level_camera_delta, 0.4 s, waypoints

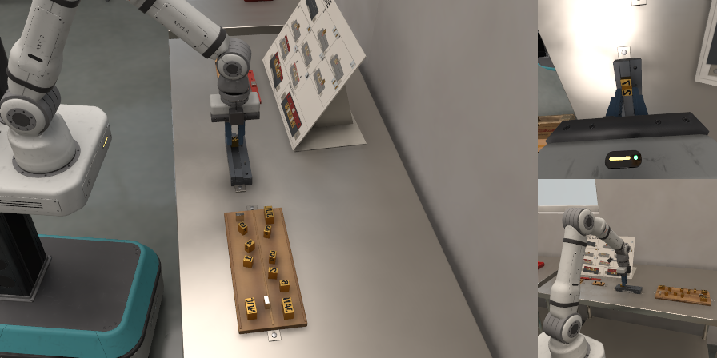R -56 900 1061, 0 100 0, 99 0 15, 17. Base. Camera 955, 2 70 72, 100 -3 0

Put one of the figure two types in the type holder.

R499510500500500500483 B500500500
